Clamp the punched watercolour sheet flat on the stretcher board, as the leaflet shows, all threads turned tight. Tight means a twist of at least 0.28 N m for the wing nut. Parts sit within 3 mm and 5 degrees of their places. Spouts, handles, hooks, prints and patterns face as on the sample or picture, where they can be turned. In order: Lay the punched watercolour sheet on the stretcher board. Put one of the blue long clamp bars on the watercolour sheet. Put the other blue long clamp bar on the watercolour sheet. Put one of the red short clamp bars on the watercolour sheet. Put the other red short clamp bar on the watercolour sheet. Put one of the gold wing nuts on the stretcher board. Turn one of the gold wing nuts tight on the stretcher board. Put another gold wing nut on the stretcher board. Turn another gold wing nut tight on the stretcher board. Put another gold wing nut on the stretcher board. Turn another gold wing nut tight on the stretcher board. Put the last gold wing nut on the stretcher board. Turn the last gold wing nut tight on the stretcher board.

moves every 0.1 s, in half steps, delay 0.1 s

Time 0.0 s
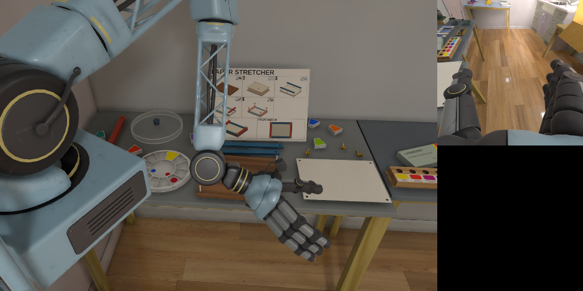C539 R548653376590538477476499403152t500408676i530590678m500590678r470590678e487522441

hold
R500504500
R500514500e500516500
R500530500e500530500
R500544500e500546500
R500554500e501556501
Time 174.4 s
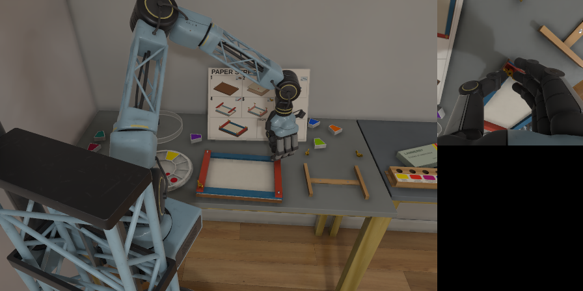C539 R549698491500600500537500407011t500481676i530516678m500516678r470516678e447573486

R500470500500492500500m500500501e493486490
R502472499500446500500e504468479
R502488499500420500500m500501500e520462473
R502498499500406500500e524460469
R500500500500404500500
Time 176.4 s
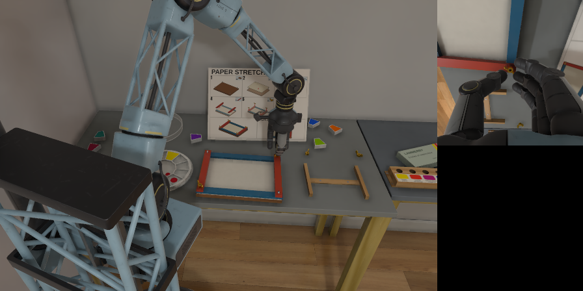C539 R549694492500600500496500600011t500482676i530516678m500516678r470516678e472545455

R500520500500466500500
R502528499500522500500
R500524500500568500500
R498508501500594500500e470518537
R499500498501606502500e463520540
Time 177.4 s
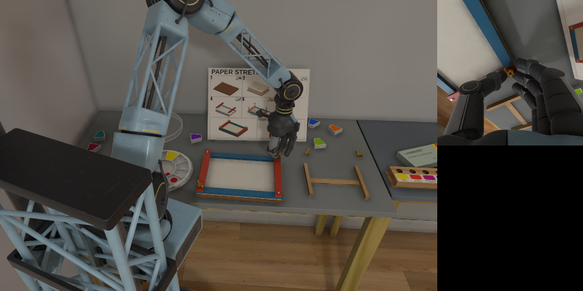C539 R549699492500600501574499568012t500482676i530516678m500517678r470516678e463554468

R500500497500600503500e466532538
R499500498500600503500m500498500
R500502500498600501500
R499500498500600500500e468536537
R499502498500598500500
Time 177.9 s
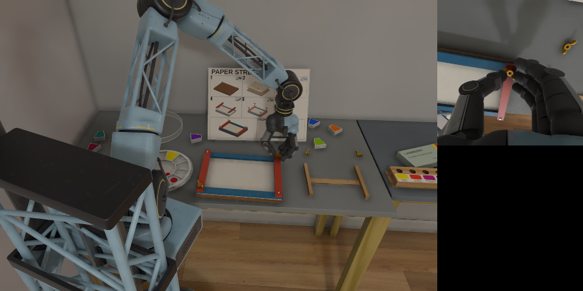C539 R549699491500600500600500494011t500482676i530516678m500516678r470516678e457560475

R499502498500596500500
R500502500500594500500e472540533
R498500501501594502500
R498500501498596501500e474542532
R500500500498596501500
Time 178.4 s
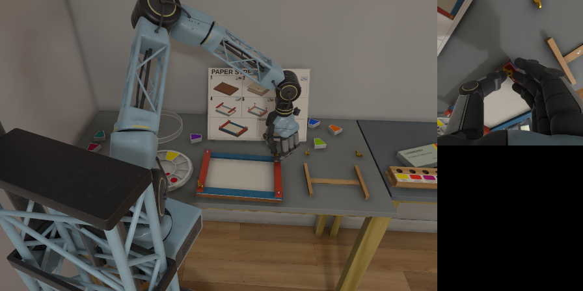C539 R549699491500600501554500416011t500482676i530516678m500516678r470516678e448571485

R500500500500582500500e479538526
R500500500500546500500m500499499
R500500500500516500500
hold
R502500499
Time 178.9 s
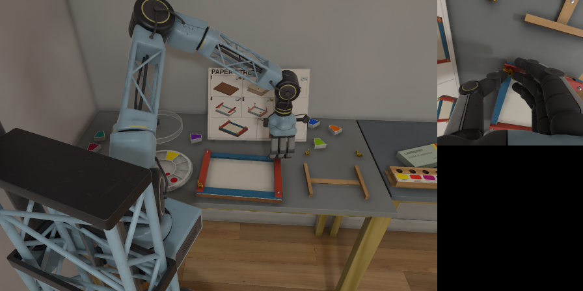C539 R548699491500600500510500400011t500482676i530516678m500516678r470516678e445577489

hold
hold
R502500499
hold
Rm500500499
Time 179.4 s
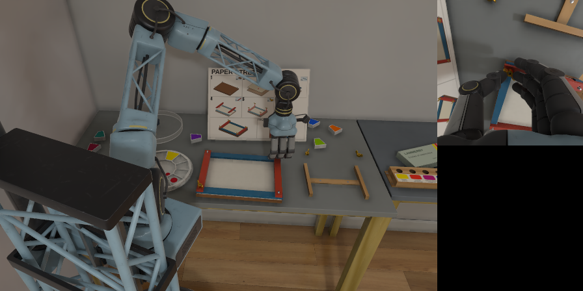C539 R549699491500600500510500401011t500481676i530516678m500516678r470516678e445576489

Rm500501500
Rt500501499
R502498499500498500500
R502486499500486500500
R502472499500470500500
R502472499500444500500e508464477
R500488500500422500500e515462474
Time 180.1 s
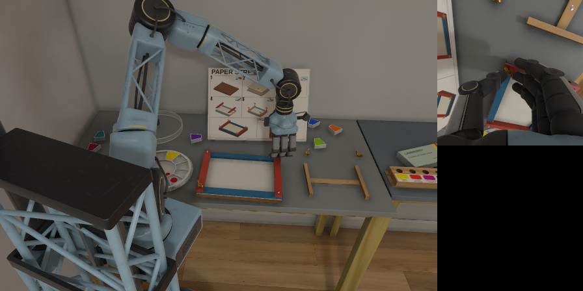C539 R549696491500600500520500402011t500482675i530516678m500516678r470516678e446574487

R500498500500408500500t500500501e521462472
R500500500500404500500
R500498500502404499500
R500500500502402499500e526460465
R500500500500400500500
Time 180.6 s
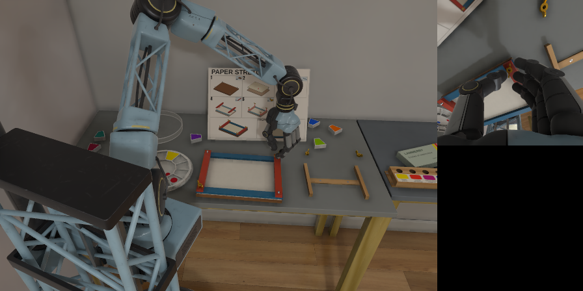C539 R549694491500600501587500451011t500482676i530516678m500516678r470516678e453562477

R500500500499400498500
R502498499500400497500
R500498500502400499500e530468463
R500500500500400500500
R501500502500398500500
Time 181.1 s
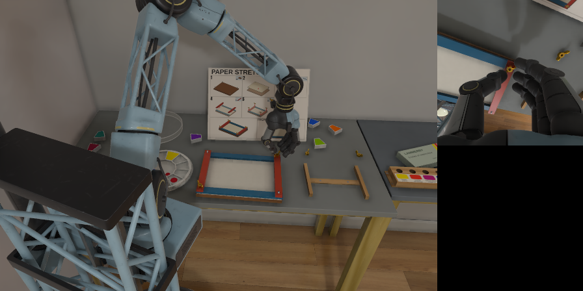C539 R549694491501600501593499538011t500482676i530516678m500516678r470516678e461553468

R500498500500396500500
R500498500500396500500e532476463
R501500502499396498500
R501500502500396497500
R500500500502394499500
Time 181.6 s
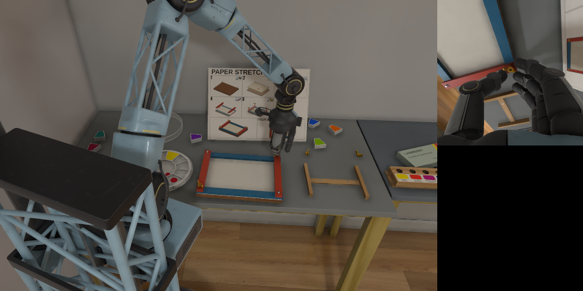C539 R549695492500600500535500594011t500482676i530516678m500516678r470516678e468548460

R500498500500394500500e532484466
R498502501500408500500
R498518501500460500500
R500530497500516500500
R500526500500566500500
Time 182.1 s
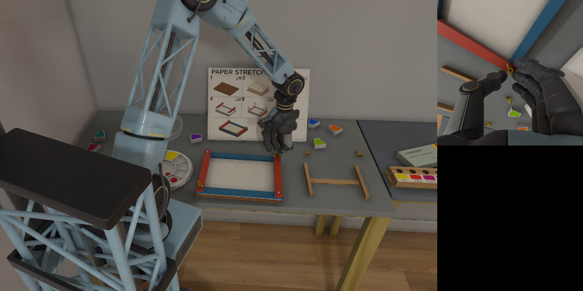C539 R549696492500600501460500592011t500482676i530516678m500516678r470516678e475545453

R500510500500592500500e472520539
R499500498500604500500e463520540
R502500499501606502500
R502500499501606502500m500499500e464524539
R502500499500604500500
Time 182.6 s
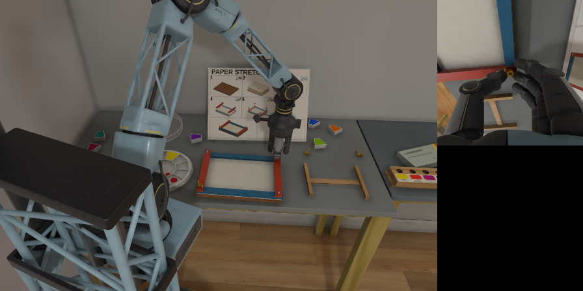C539 R549699492500600500534499594012t500482676i530516678m500517678r470516678e470550462

R499500498498602501500m500498500
R500500497498602501500e466528538
R500500497501600502500
R497502500500600500500m500498500e464534539
R499500498500600500500
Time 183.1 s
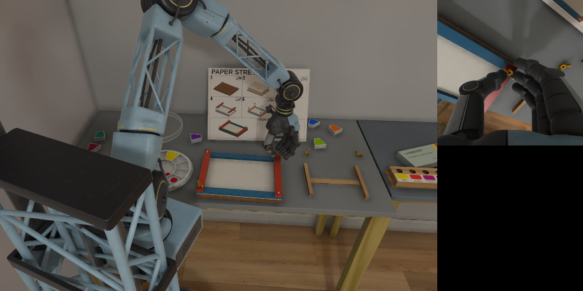C539 R549699491500600500595500531011t500482676i530516678m500516678r470516678e461556471

R498502501498600501500e466540541
R500500500501598502500
R500502500500596500500e469540536
R500500500500596500500t500500499
R498500501498596501500e471542534
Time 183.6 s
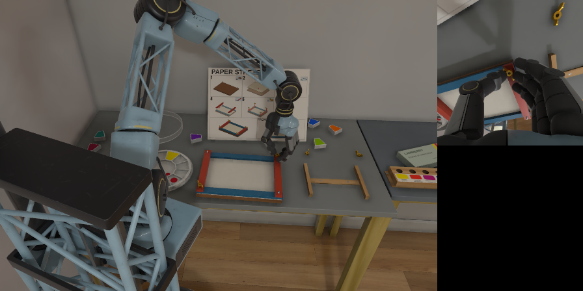C539 R549699491501600500580500440011t500481676i530516678m500515678r470516678e451568482

R500500500501596502500
R500500500500594500500m500500499e476544531
R500494500500578500500
R501480502500530500500m500501500
R502470499500478500500t500502500
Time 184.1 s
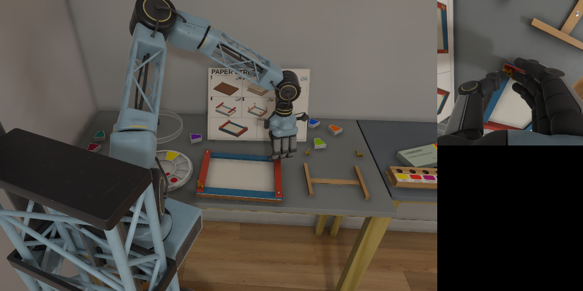C539 R549699491501600500520500402012t500481676i530516678m500516678r470516678e446575488

R502478496500436500500e512464476
R500494500500414500500t500501500e520464473
R500500500500406500500
R502498499500404500500
R502498499500404500500e526462468
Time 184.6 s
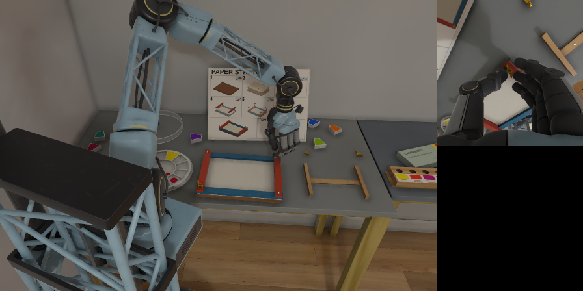C539 R549695491500600500565500424011t500482676i530516678m500516678r470516678e449567482

R500500500500402497500
R500500500500400497500
R500498500500400500500e531464464
R502498499500400500500
R500500500500400500500
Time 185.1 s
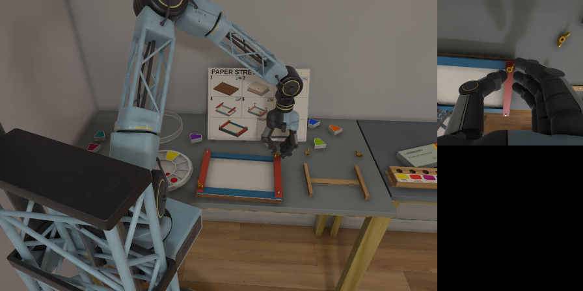C539 R549694491500600500600500501011t500482676i530516678m500516678r470516678e456557473

R500498500500398500500e532470463
R501500502500398500500
R501500502500396497500
R500498500502396499500e533476460
R500498500500394500500
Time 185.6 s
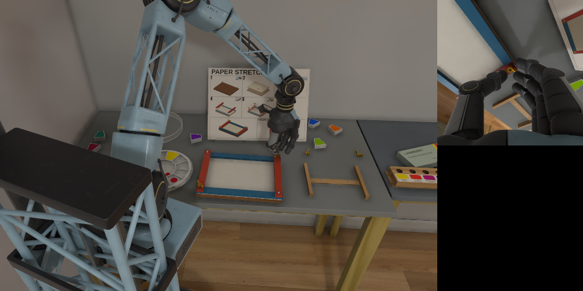C539 R549695492500600500561500579011t500482676i530516678m500516678r470516678e465550463

R500500503500394500500
R500500500499396498500
R499500498500396500500e530484467
R498510501500426500500
R501524502500482500500
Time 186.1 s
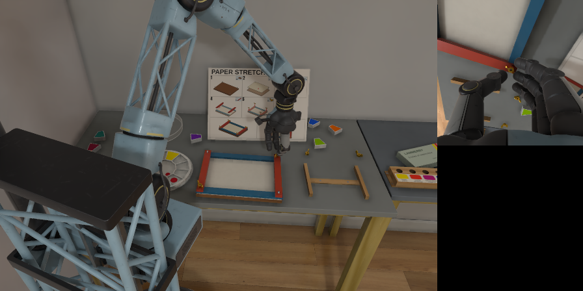C539 R549695492500600500472500596011t500482676i530516678m500516678r470516678e474545454

R500528500500538500500
R500518500500578500500
R500506497500600500500e468518537
R502500499500606500500
R500500500501606502500e463522540
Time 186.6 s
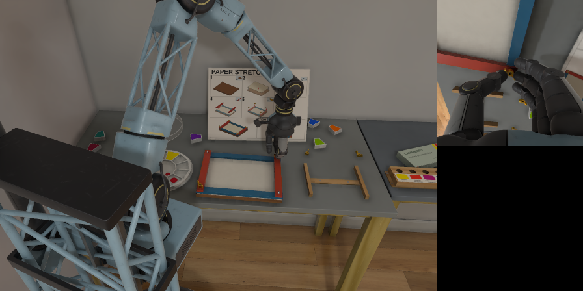C539 R549699492500600500505500600012t500482676i530516678m500517678r470516678e472548459

R502500499501606502500m500498499
R500500497500604500500
R500502497500602500500e464528539
R499500498500600500500
R500500500498600501500
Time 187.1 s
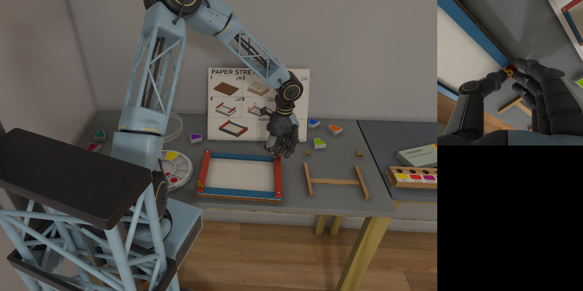C539 R549699491500600501587499548011t500482676i530516678m500516678r470516678e461556471

R499500498498600501500e466534538
R499500498501600502500m500499500
R499500498500600500500e468538537
R500502500500598500500
R500502503500596500500e469542536
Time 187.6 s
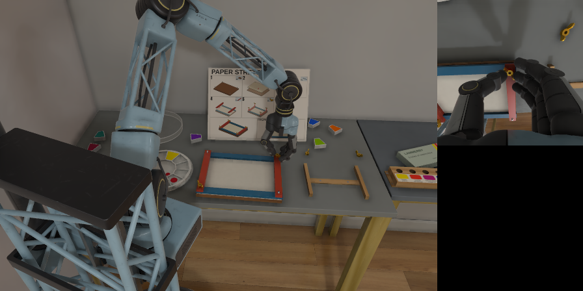C539 R549699491500600500593500463011t500482676i530516678m500516678r470516678e453565480

R500500500501594502500m500499500
R500500500501594502500e474542532
R500500500498596501500m500501500
R500502503498596501500m500501500
R501500502500572500500
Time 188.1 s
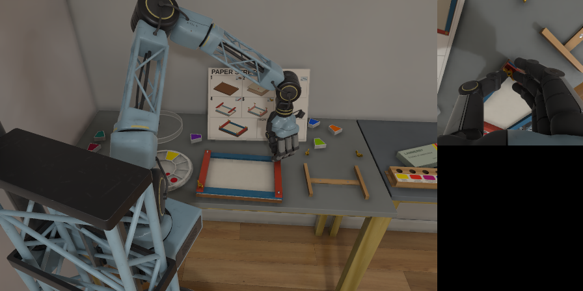C539 R549699491500600500542500409011t500481676i530516678m500515678r470516678e447573486

R502500499500536500500
hold
hold
hold
Rt500501500
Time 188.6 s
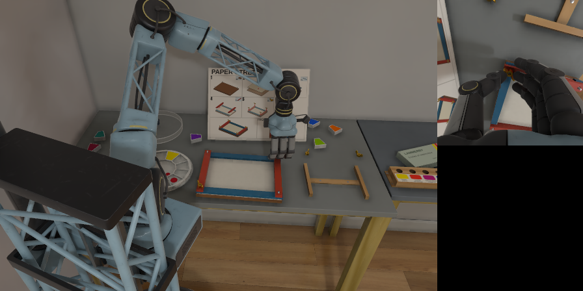C539 R549699491500600500510500401012t500481676i530516678m500516678r470516678e446576489

R500498500500498500500e497504502
R502484499500484500500e496492495
R502470499500466500500
R502472499500442500500
R499490498500420500500e517460472
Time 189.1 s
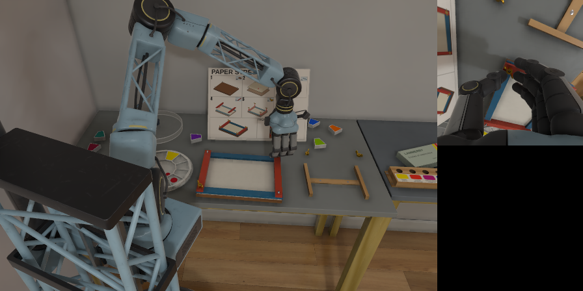C539 R549695491500600500532500405011t500482676i530516678m500516678r470516678e446572486

R500500500502408499500e521460472
R500500500502404499500
R502498499500404500500
R500500500499402498500e528462464
R500500500499400498500
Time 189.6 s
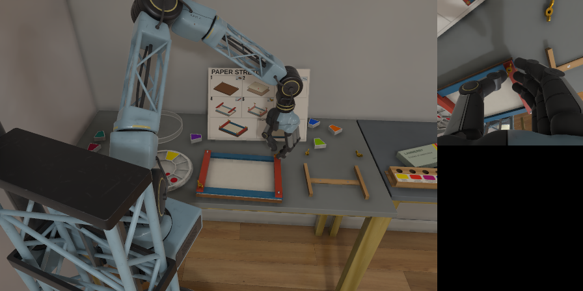C539 R549695491500600500588500453011t500482676i530516678m500516678r470516678e451564479

R500500500502400499500e528466464
R503498500500400500500
R500500500500400500500
R498498501500400500500
R502498499502398499500e532470463
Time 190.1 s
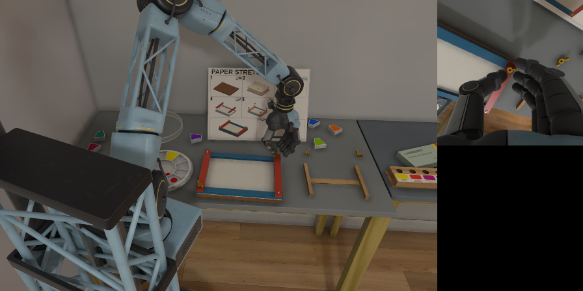C539 R549695491500600500588500547011t500482676i530516678m500516678r470516678e461553468

R501500502502396499500
R498500501499396498500
R500500500499396498500
R500498500500394500500e534480462
R501500502500394500500
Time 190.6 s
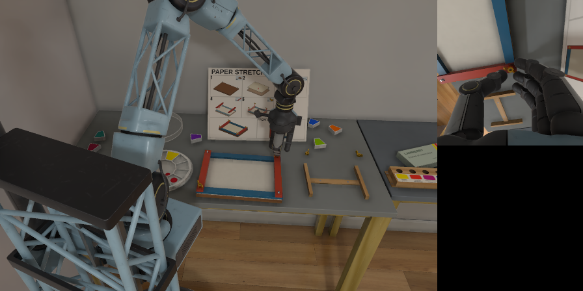C539 R549695492501600500524500597011t500482676i530516678m500516678r470516678e468548460

R501498502500396500500
R500504500500412500500
R500520500500464500500
R498530501500522500500e501518524
R498524501500570500500e480522537
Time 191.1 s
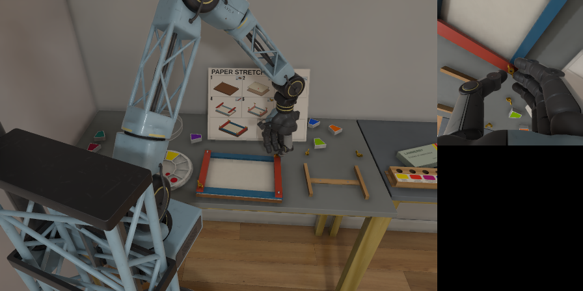C539 R549698492500600500467500594011t500482676i530516678m500516678r470516678e476546455

R502508499500594500500e469520538
R500500497501604502500e465518536
R502500499501606502500m500499500
R502500499500606500500
R499500498500604500500m500498500e462524539
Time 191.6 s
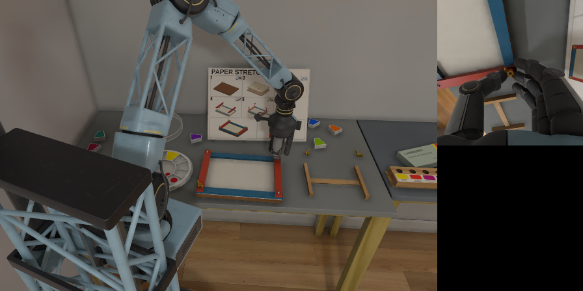C539 R549699492500600500553500585012t500482676i530516678m500517678r470516678e468551464

R499500498500602500500
R499500498498602501500
R499500498498600501500m500498499e464532539
R499500498500600500500
R499500498500600500500m500498499e466534538
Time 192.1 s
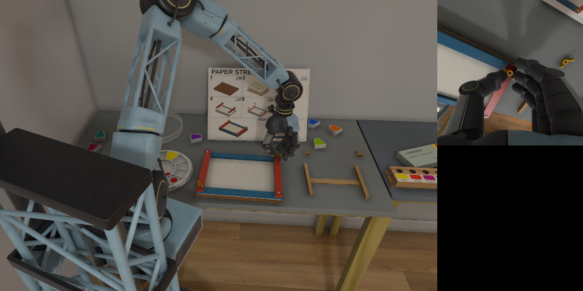C539 R549699491500600500599500512011t500482676i530516678m500516678r470516678e458559474

R502500499501600502500
R500500500501598502500e469540538
R500500500500596500500
R498502501498596501500m500499500
R498502501498596501500m500499500
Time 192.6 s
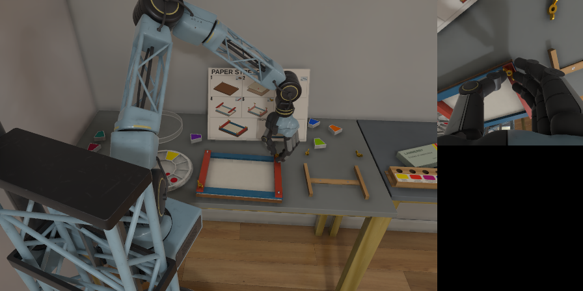C539 R549699491500600500579500438011t500482676i530516678m500516678r470516678e452566481

R500500500500596500500m500499500e474542529
R500500500500594500500m500501500
R500494500500574500500m500501500
R503478500500526500500e490502503
R502470499500474500500t500500499e498478487
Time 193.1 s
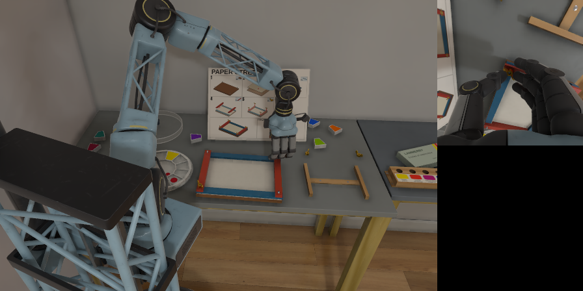C539 R549698491500600500516500401011t500482676i530516678m500516678r470516678e446575488

R502480499500434500500e512464476
R502494499500412500500e523460470
R502500499500404500500
R500498500500404500500t500500501e525460466
R499498498502402499500
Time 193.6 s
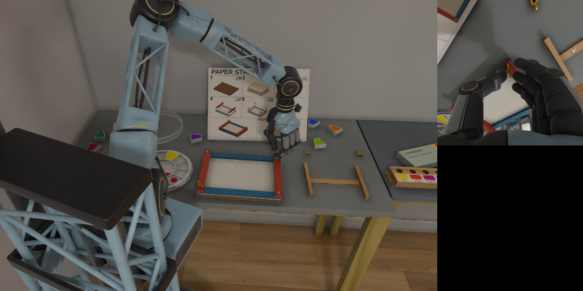C539 R549695491500600500572500431011t500482675i530516678m500516678r470516678e449567482

R500500500500400497500
R502500499499400498500e529464466
R501500502500400500500
R501500502500400500500e532468466
R502498499502400499500
